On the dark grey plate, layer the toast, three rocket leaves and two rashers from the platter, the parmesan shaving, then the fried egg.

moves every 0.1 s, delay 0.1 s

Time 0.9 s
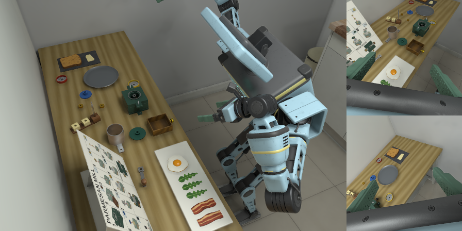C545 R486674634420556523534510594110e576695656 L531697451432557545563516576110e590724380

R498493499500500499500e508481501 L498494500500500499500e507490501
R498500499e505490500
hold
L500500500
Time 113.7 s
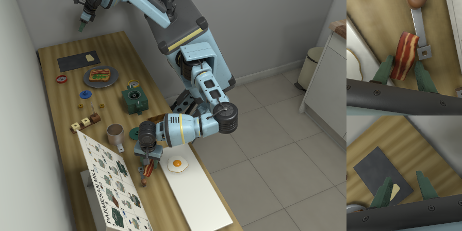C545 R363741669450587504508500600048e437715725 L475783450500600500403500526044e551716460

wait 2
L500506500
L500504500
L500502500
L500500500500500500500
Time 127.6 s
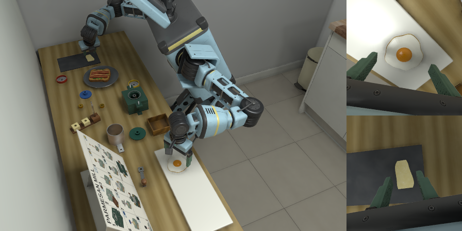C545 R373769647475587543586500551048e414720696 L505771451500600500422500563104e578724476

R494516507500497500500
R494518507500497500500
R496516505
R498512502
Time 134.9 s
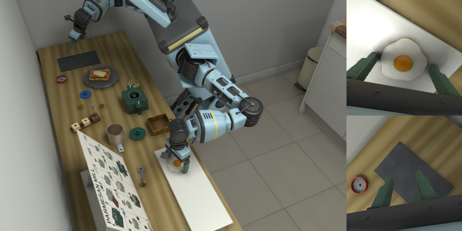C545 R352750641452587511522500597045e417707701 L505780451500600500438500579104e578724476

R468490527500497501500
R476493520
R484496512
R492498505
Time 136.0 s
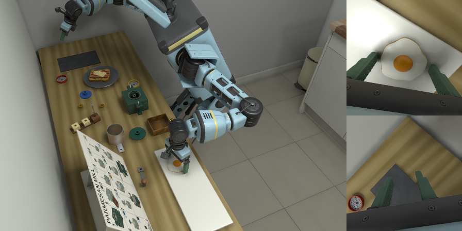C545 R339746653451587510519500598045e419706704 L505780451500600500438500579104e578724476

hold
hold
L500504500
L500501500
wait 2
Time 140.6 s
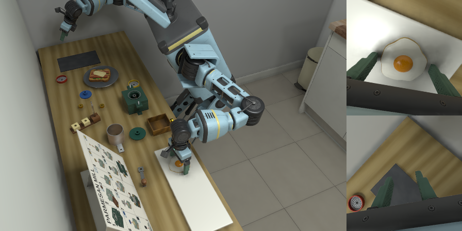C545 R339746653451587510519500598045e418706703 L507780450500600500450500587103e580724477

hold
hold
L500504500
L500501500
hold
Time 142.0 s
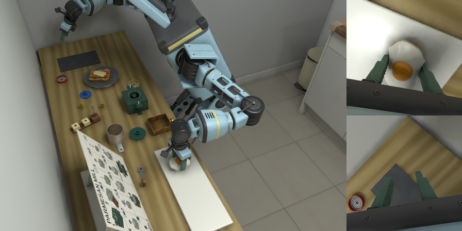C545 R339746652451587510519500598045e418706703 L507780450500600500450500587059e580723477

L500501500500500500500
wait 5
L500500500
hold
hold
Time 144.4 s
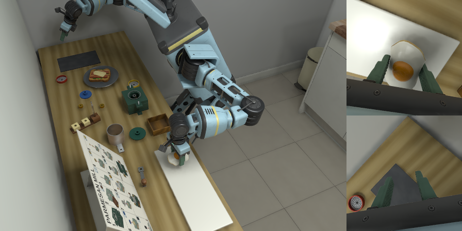C545 R339746652451587510519500598045e418706703 L503773454500600500452500588057e577723475

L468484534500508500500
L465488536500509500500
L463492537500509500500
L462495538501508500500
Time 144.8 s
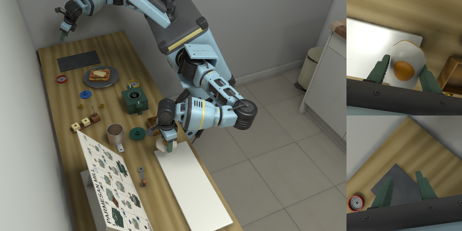C545 R339746652451587510519500598045e418706703 L491767467500600500462500593057e568720468

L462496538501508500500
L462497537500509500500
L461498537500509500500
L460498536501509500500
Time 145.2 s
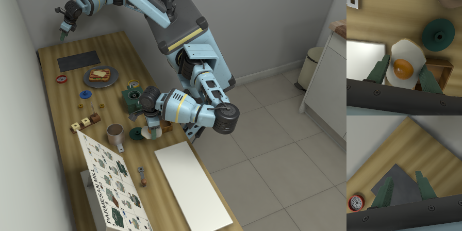C545 R339746652451587510519500598045e418706703 L472765485500600500476501597057e541714457

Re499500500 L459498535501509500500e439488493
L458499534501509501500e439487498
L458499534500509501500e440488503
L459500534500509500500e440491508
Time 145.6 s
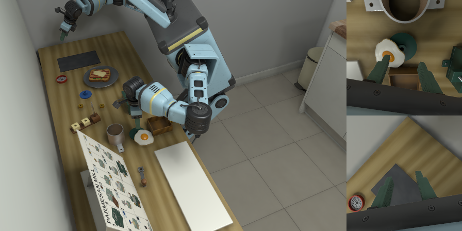C545 R339746652451587510519500598045e418706703 L454764500500600500489500599057e514709456

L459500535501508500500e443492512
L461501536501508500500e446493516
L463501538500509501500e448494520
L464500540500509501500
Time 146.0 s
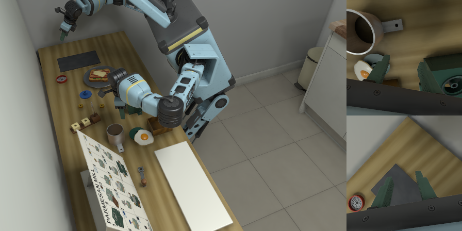C545 R339746652451587510519500598045e419706703 L437764516501600500502500600057e489706463

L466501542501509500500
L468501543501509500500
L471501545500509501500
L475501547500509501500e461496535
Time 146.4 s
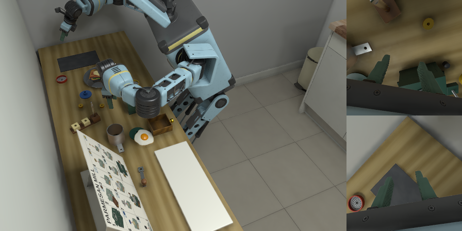C545 R339746652451587510519500598045e418706703 L422765534501600500515500599057e469706476

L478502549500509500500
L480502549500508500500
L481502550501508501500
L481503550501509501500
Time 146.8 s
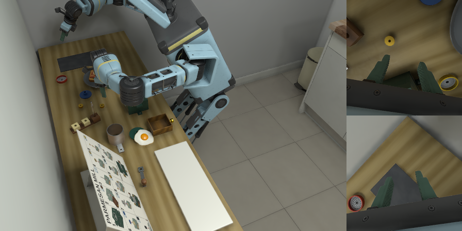C545 R339746652451587510519500598045e418706703 L414765553501600500527500596057e457705489

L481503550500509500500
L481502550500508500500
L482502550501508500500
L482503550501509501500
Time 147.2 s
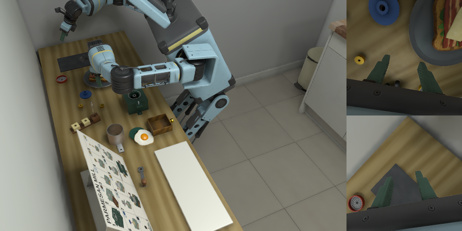C545 R339746652451587510519500598045e418706703 L404767577501600500540500592057e444707514

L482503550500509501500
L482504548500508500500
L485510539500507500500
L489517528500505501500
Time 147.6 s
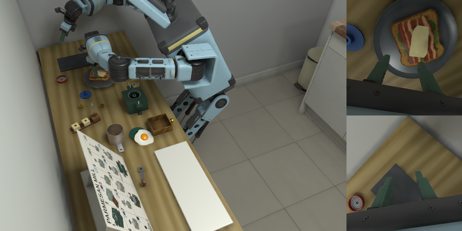C545 R339746652451587510519500598045e418706703 L397768599501600500552500586057e440710537

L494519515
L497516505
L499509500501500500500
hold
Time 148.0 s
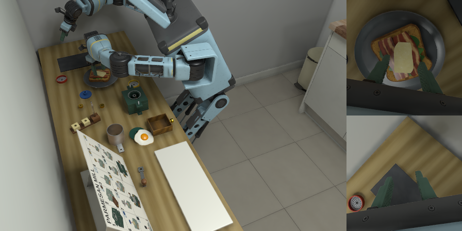C545 R339746652451587510519500598045e418706703 L395775604500600500555500584057e440714542

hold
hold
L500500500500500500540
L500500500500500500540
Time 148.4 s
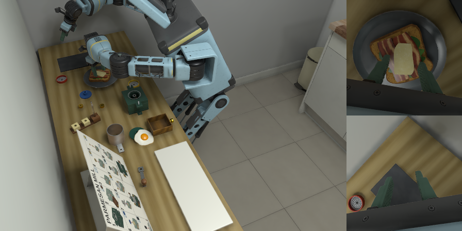C545 R339746652451587510519500598045e418706703 L395776604500600500555500584059e440714542

L500499500500500500540
L500499500500500500530
hold
hold
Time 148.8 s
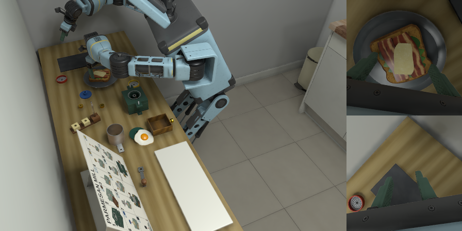C545 R339746652451587510519500598045e418706703 L395775604500600500555500584104e440714542

L500496499
L501487498500499501500
L502475494500496502500
L504464488501493503500
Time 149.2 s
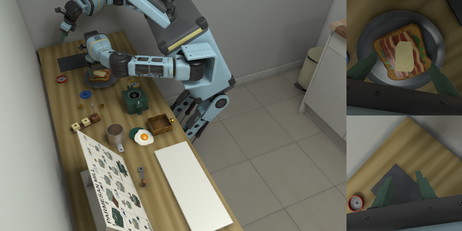C545 R339746652451587510519500598045e418706703 L395770603499600500552500585104e440711539

L509466475501491503500
L515478461501490504500e507481450
L519489451501490504500e512485441
L521493448501490503500
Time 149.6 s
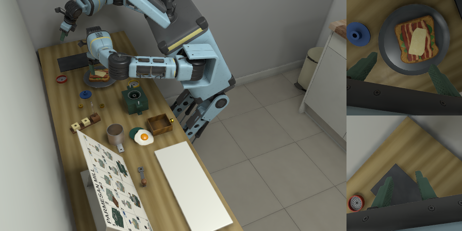C545 R339746652451587510519500598045e418706703 L399760591493600501541502591104e442704526

L521494448501490503500
L520495449501490503500
L520496448501490504500
L521496448501490504500
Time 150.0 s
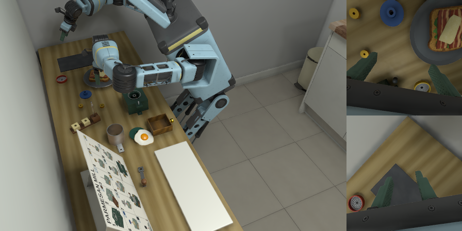C545 R339746652451587510519500598045e418706703 L408757569487599502527501596104e450701501

L521495448501490503500
L521495449501490503500e539496455
L523497450501490503500
L526499451501490501500
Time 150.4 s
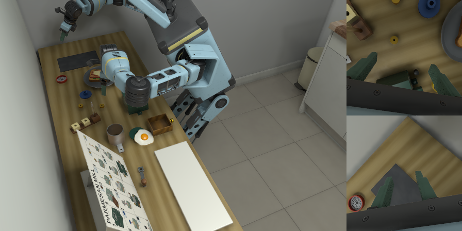C545 R339746652451587510519500598045e418706703 L419755544481598502510500599104e470700476

L530501452500490499500
L533502454500490496500
L535503457500489495500e546506475
L537505458500489494500e548506478
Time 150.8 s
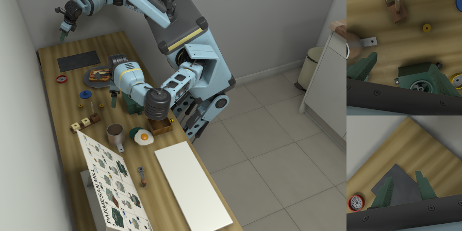C545 R339746652451587510519500598045e418706703 L433755524484599500495499600104e490703463

L538505458500489494500e552508480
L538506458500490494500e553509484
L537507460501490495500
L534510462501490495500
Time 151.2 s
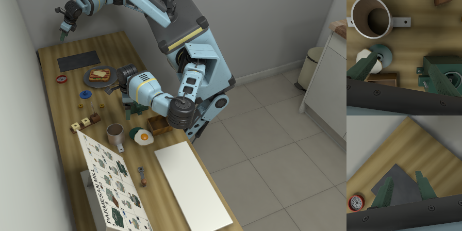C545 R339746652451587510519500598045e419706703 L448757508491600500481499598104e508706457

L531515466500491495500
L529518469500491495500
L524517475500492496500
L517513482500495498500
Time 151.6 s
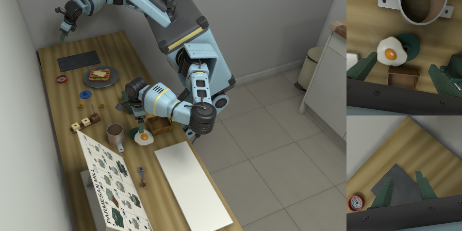C545 R339746652451587510519500598045e419706703 L462765492498600500466499594104e531712455

L510508490500497498500
L504503496
hold
L500500500
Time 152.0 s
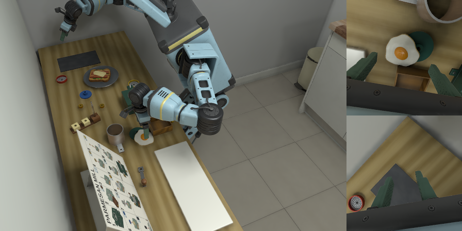C545 R339746652451587510519500598045e419706703 L465767490500600500464500593104e535713456

hold
L500503499500505500500
L500509498500513500500
L500515497500520500500
L500518497499523500500
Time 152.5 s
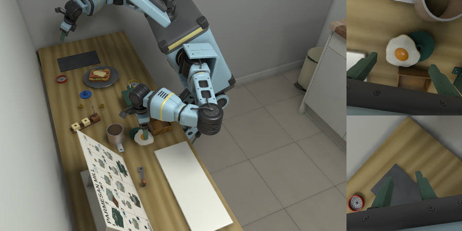C545 R339746652451587510519500598045e419706703 L465770489500600500476500597104e535714456

L500519498499519501500
L501517499500510501500
L501515499
L500513500
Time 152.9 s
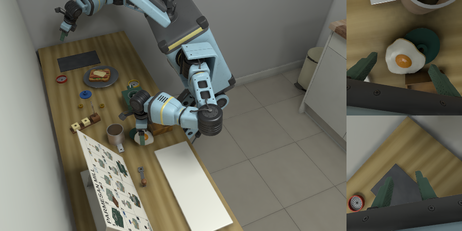C545 R339746652451587510519500598045e419706703 L465777488500600500498500600104e536714456

L500511501
L499509500
L500508500
hold
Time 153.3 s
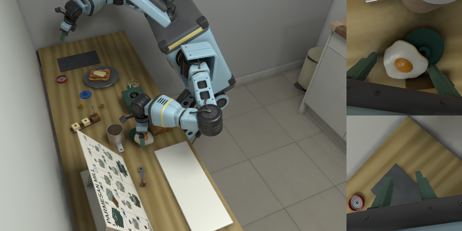C545 R339746652451587510519500598045e419705703 L465781488499600501498499600103e536715456

hold
hold
hold
L500503499
L500499498
